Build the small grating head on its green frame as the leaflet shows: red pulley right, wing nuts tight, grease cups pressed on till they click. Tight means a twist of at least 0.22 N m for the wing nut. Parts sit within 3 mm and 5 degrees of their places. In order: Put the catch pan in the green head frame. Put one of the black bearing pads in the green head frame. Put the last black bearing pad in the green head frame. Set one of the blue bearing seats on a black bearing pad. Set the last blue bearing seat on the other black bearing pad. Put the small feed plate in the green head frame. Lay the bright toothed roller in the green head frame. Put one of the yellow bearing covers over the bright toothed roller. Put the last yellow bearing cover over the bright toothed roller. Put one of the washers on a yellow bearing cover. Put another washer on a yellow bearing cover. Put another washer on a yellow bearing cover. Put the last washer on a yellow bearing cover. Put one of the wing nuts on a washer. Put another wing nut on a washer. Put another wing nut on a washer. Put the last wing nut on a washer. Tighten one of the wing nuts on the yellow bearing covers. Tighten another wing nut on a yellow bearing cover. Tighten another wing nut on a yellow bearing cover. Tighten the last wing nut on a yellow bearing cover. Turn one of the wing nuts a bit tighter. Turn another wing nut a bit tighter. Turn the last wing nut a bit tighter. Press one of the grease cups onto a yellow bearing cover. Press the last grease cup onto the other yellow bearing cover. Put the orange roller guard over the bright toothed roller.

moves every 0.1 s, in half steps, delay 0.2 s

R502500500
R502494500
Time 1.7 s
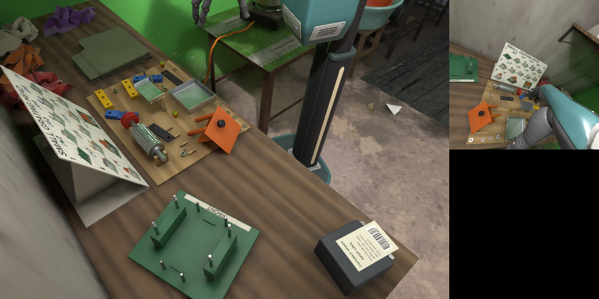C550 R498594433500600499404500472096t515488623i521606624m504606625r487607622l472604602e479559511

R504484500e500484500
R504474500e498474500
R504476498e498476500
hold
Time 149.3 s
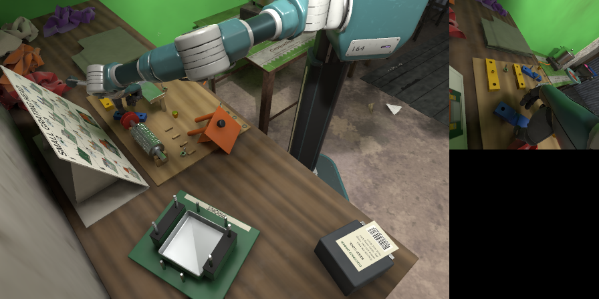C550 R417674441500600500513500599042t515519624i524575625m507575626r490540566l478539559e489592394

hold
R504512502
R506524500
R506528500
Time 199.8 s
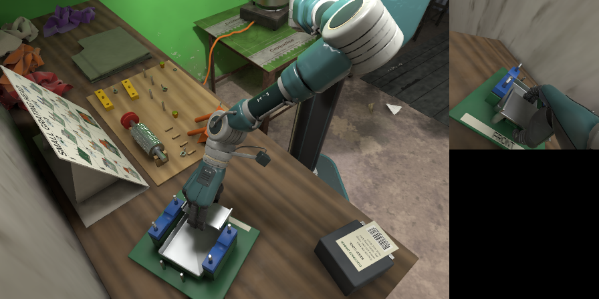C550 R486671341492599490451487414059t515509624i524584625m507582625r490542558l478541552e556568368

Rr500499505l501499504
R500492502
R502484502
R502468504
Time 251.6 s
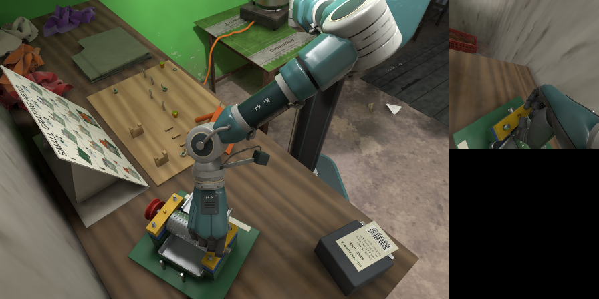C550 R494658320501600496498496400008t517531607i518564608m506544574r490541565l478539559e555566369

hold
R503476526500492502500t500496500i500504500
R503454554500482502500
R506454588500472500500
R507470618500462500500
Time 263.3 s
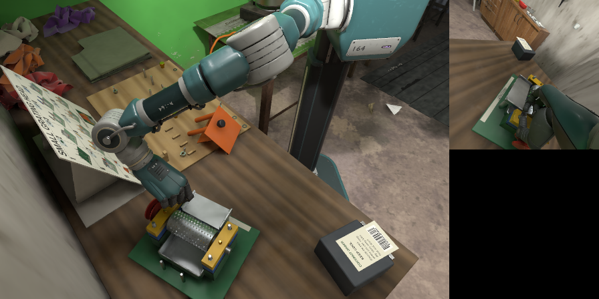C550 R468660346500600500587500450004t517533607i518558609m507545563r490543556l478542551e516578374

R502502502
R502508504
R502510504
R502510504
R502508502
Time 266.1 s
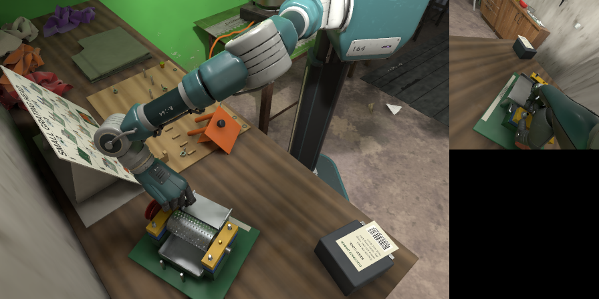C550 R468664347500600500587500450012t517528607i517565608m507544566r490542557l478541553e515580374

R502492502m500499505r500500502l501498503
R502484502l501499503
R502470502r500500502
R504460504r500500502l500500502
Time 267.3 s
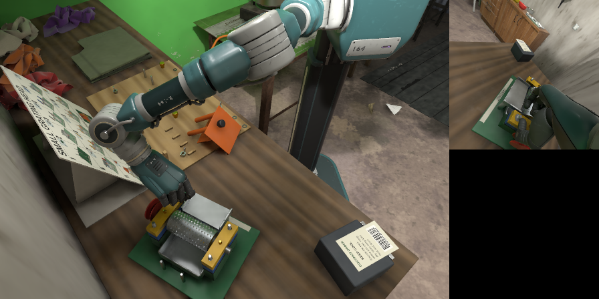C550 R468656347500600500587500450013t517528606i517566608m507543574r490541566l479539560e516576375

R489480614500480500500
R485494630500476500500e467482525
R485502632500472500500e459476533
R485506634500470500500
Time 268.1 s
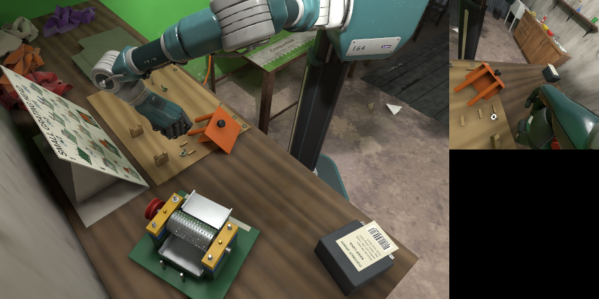C550 R462652395501600499598499483014t517526606i517568608m507543574r490541566l479539560e508568382

R485512634502464500500
R485514634502464500500
R485516634502464500500
R485516634502464500500
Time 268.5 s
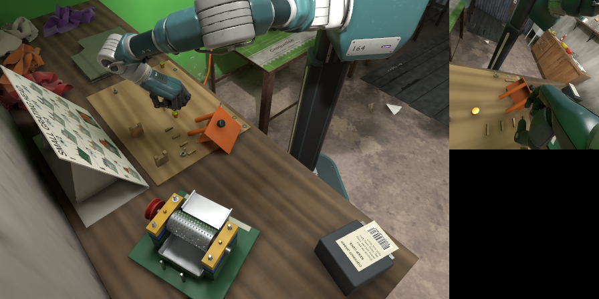C550 R459655423501600499600499508014t517526606i517568608m507543574r490541566l479539560e500570387

R485516634502464502500
R485516634502464502500
R485518634502466500500
R485520634502466500500
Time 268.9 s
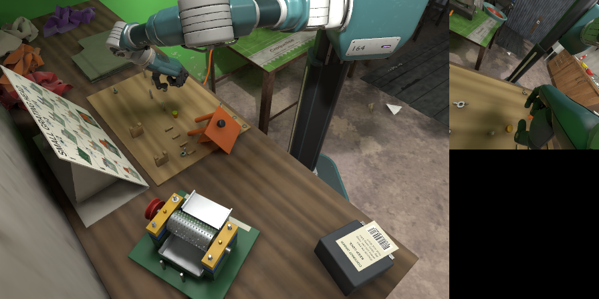C550 R455659451501600499594500534014t517526606i517568608m507543574r490541566l479539560e491574394

R483522634502468502500
R485524632500470502500
R485526630502470502500
R485536628502472502500
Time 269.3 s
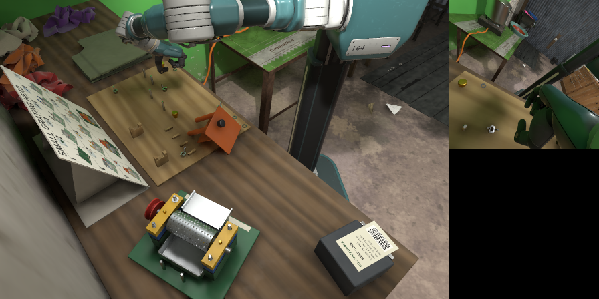C550 R452664479501600500584499555014t517526606i517568608m507543574r490541566l479539560e482579406

R485546620502476502500
R488556590502480502500
R493560550502486502500
R499542520
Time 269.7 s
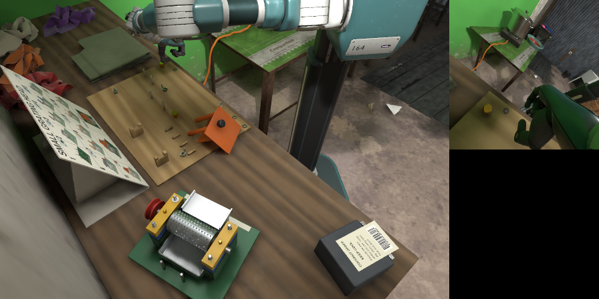C550 R449672505502600500572499569014t517526606i517568608m507543574r490541566l479539560e473586422

R500516504
hold
hold
R502500500
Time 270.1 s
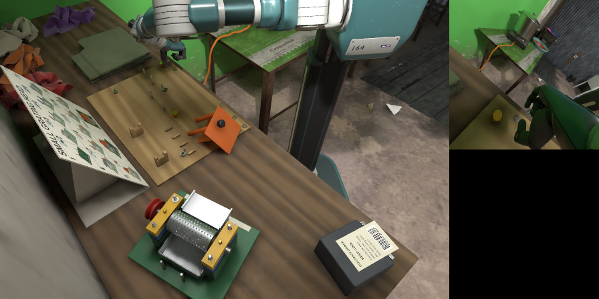C550 R448679509501600500569499573014t517526606i517568608m507543574r490541566l479539560e471590429

hold
hold
R502500498
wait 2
R502500500
R502504500500498500500
R502508498
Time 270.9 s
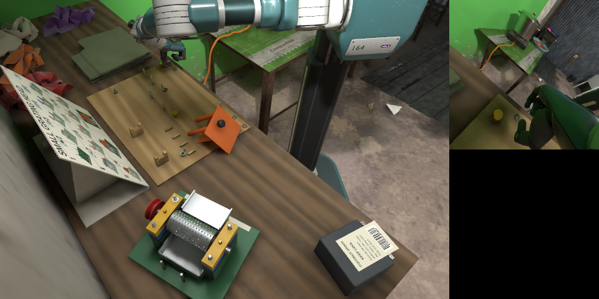C550 R448680509501600501569499572014t517526606i517568608m507543574r490541566l479539560e471590429

R502508498
R502508500
R502510498
R502512498
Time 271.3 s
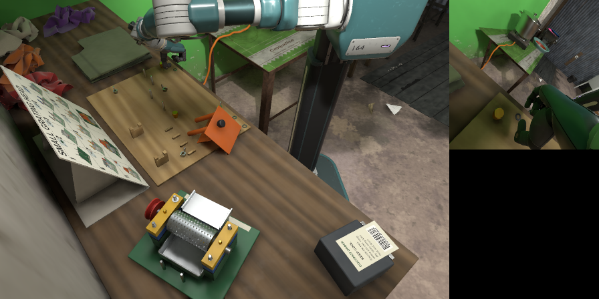C550 R448681508501600501568499573014t517526606i517568608m507543574r490541566l479539560e471590429

R502510498
R504510500
R504510500
R502510500
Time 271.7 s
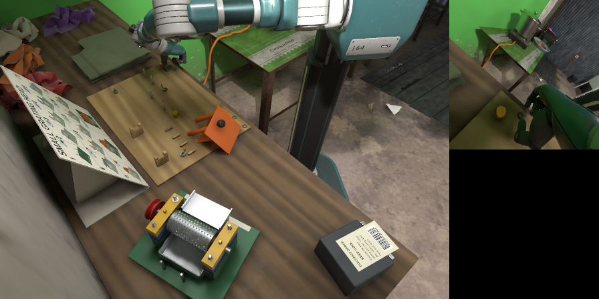C550 R448684508501600501568499573014t517526606i517568608m507543574r490541566l479539560e470591430

R502510500
R502508500
R502506498
hold
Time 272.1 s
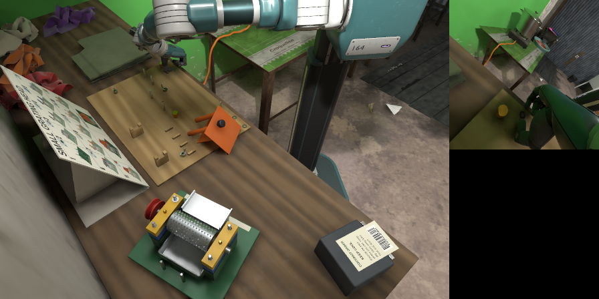C550 R448686508501600501568499573014t517526606i517568608m507543574r490541566l479539560e470592431

R502502500
R502502500
R504502500
hold
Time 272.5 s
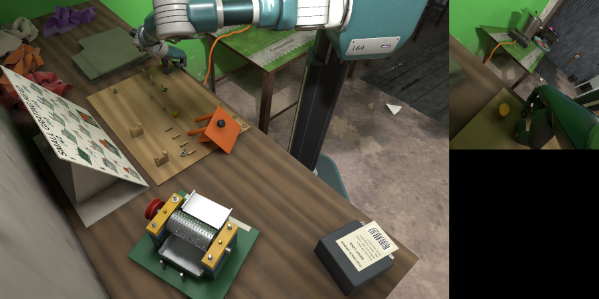C550 R448687508500600501568499573014t517526606i517567607m507543574r490541566l479539560e470592432

R502498500
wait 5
Rt501500500
R504500498t500505500i500495500
hold
R502502498
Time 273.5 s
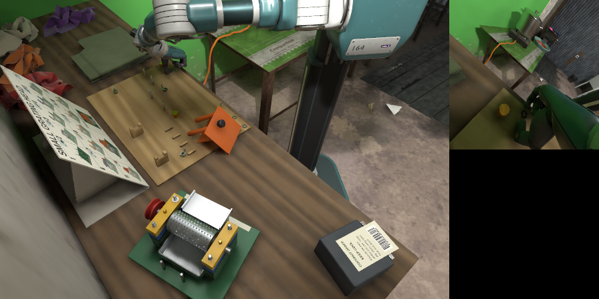C550 R448687508501600501568499573014t517526606i517567607m507543574r490541566l479539560e470592432

R502502500i500495500
Rt501501500
Rt501502500i501496500
Rt501503500i501496500
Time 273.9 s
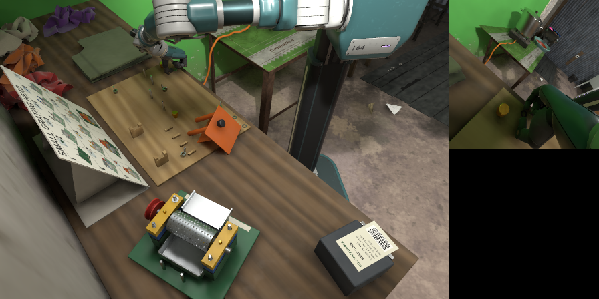C550 R448688508501600501568499573006t517531606i518561607m507543574r490541566l479539560e470592432

Rt500503500i500496500
Rt500499500i500499500
R502502498498498500500t500502498i500498498m500500499r500500499l500500498
R502502498t501504498i501496498m500500497r500500497
Rl501500497
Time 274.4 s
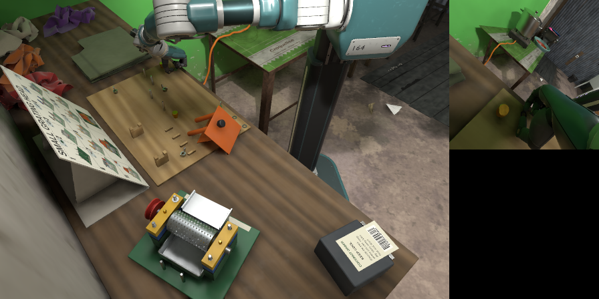C550 R448687508501600501568499573004t517532607i518559608m507543574r490541566l479539560e470592432

Rt500504498m500500497r500500497
Rt500505498i501495498m500500497r500500497l501501497
Rm500500497
Rm500500497r500500497l500500498
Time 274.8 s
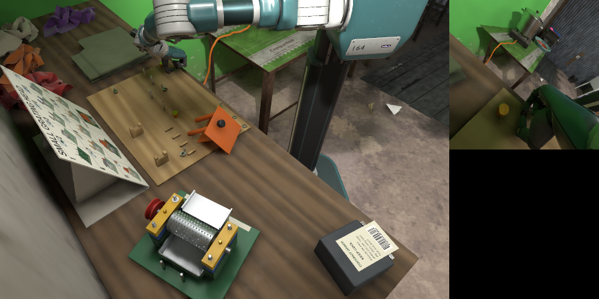C550 R448687508501600500568499574004t518533606i519559607m507543571r490540563l479539557e470592432

Rm500500497r500500497l500500498
R502494500
R502486500m500500497r500501497l500501498
R502474500
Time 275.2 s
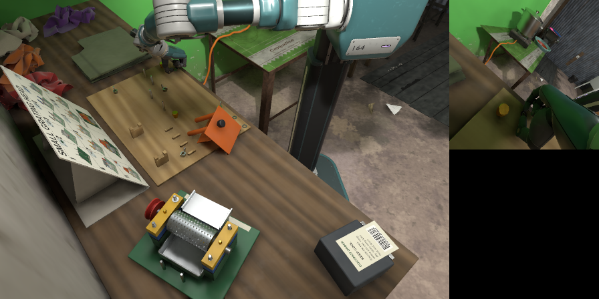C550 R448687508501600500568499574004t518533606i519559608m507544567r490540560l479540554e470592432

R502466498500498500500
R504446486500492500500m500501498r500501499l500501499
R503418466500484500500
R506410436500478500500
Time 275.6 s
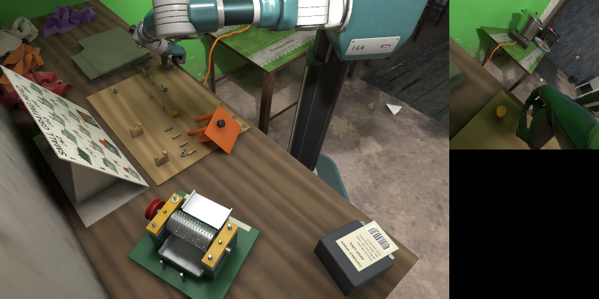C550 R448683508501600500567499574004t518533606i519559608m507544565r490541557l479541552e471591429

R508420406500474500500m500501499r499501499l500501499
R509438384500470500500
R509454376500466500500
R509466374500464500500
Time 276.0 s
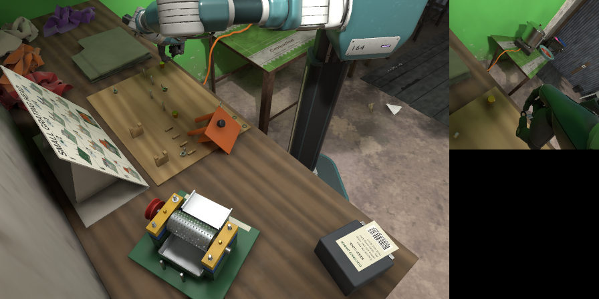C550 R449666495500600500555500583004t518533606i519559608m507545563r490542556l478542551e478580412

R509472372500464498500
R509476370500462498500e588478422
R509480370500462500500
R509482372500460500500
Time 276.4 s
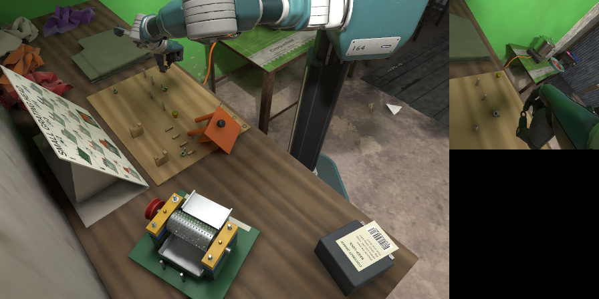C550 R450657468500600500532500595004t518533606i519559608m507545562r490543556l478542551e496569392

R507484372498458500500
R507486372498458500500
R509488370498458500500
R509488370500458500500
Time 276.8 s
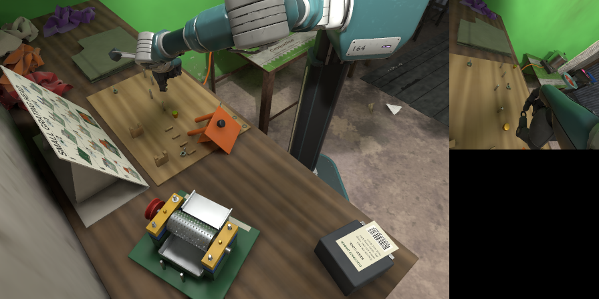C550 R452653439500600501502499600004t518533606i519559608m507545562r490543556l478542551e517565378

R507488370500458500500
R507490370498458500500
R507490372498458498500
R509492372500460498500
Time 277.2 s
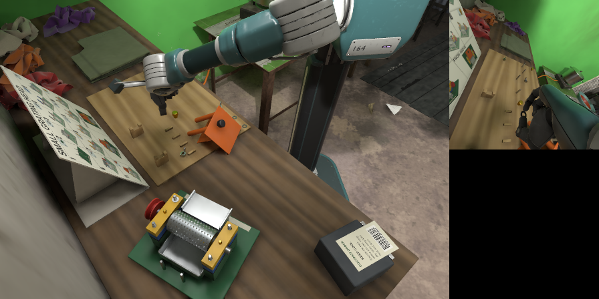C550 R453651411499600501471499596004t518533606i519559608m507545562r490543556l478542551e534564372

R509494370500462500500
R509494370498462500500
R507494370498462500500
R507496370498464500500
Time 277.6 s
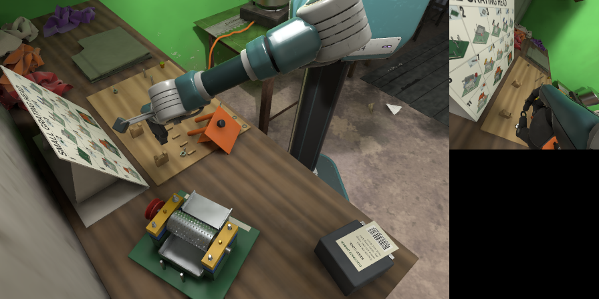C550 R455649382500600501444499583004t518533606i519559608m507545562r490543556l478542551e545565370

R509500370498468500500
R509506370498470500500
R507510372498472500500
R505524398498478500500
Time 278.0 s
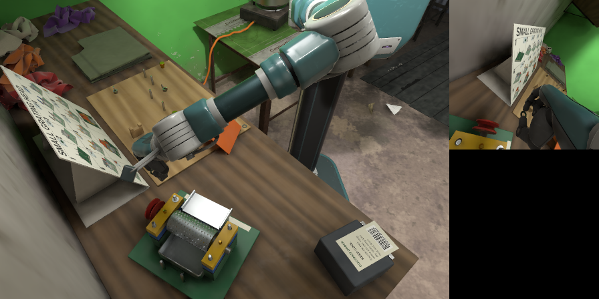C550 R456649353500600501424499565004t518533606i519559608m507545562r490543556l478542551e548569368

R504540436498484500500
R503534470
R502514492
hold
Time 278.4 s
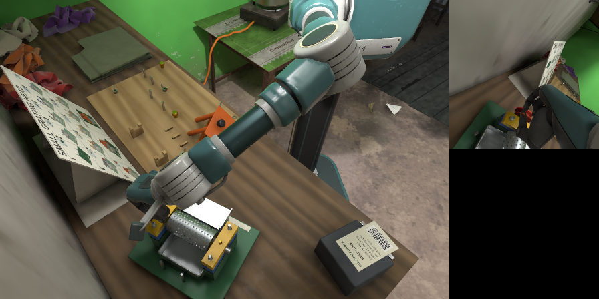C550 R457654331500600501414499551004t518533606i519559608m507545562r490543556l478542551e544578366

hold
hold
R502498502500498502500
R502500504
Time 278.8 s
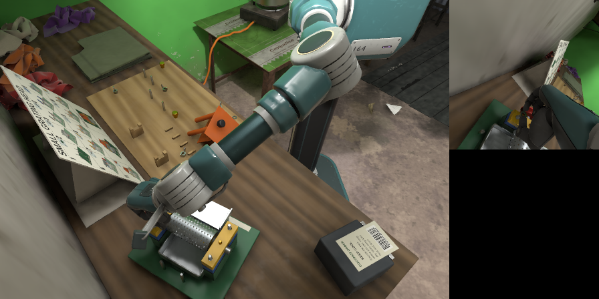C550 R457656329500600500414500550004t518533606i519559608m507545562r490543556l478542551e543580366

R502504506
R502510506
R502512504
R502510502
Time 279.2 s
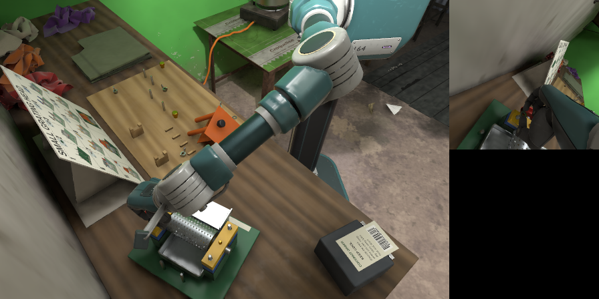C550 R457657330499600500413499550004t518533606i519559608m507545562r490543556l478542551e544580365

R502506502
R502504504
R502502504
R502502502
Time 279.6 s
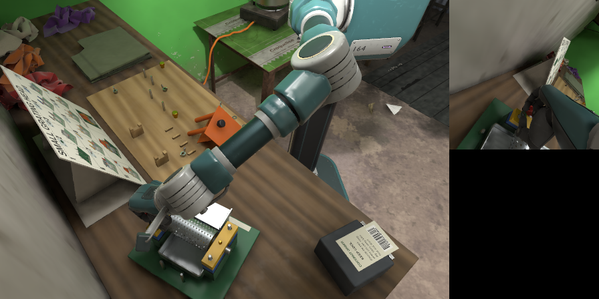C550 R457659330499600500413499550004t518533606i519559608m507545562r490543556l478542551e544582365

hold
hold
hold
hold
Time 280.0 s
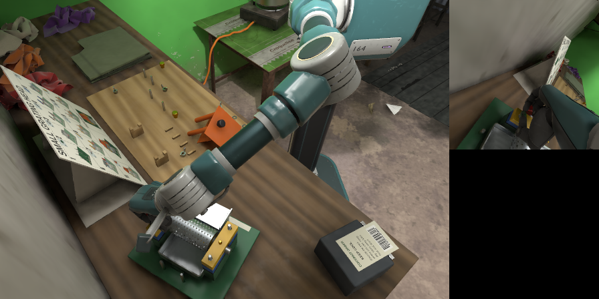C550 R457660330499600500413499550004t517533606i519559608m507545562r490543556l478542551e544582365

hold
R502496504
hold
R502496504
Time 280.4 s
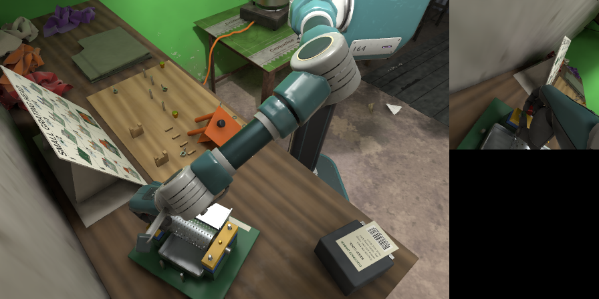C550 R457660330499600500413499550004t517533606i519559608m507545562r490543556l478542551e544582365

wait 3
R502502502
R502506502
R502510502
R502510502
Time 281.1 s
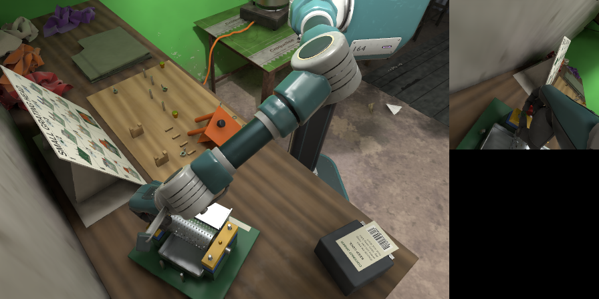C550 R457660330499600500413499550004t517533606i519559608m507545562r490543556l478542551e544582365

R502508504
R502506504
R502504502
R502502502
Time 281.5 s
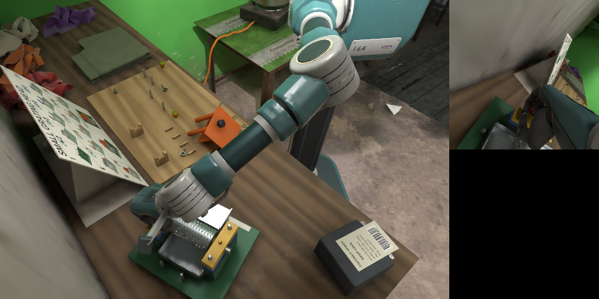C550 R457662330499600500413499550004t517533606i519559608m507545562r490543556l478542551e543584365

R502502502
R502502502
hold
hold
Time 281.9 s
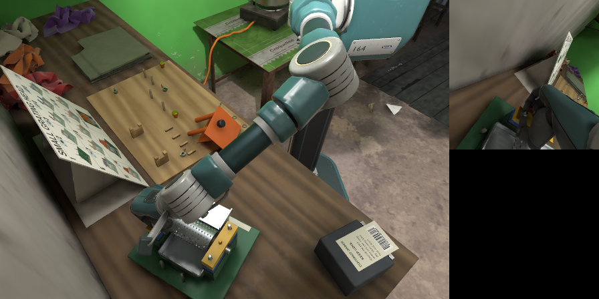C550 R457663330499600500413499550004t517533606i519559608m507545562r490543556l478542551e543585365

Rt501503499i500496499
Rt500501500i500499500
Rt500499500i500501500
Rt500498500i500502500
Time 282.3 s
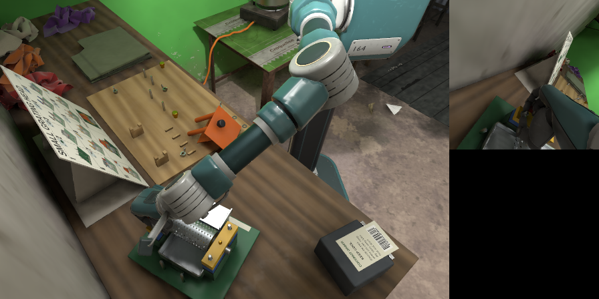C550 R457664330499600500413499550005t518533607i518559608m507545562r490543556l478542551e543585365

Rt500497500i500503500
Rt500496501i500504500
Rt500497500i500504500
Ri500504500
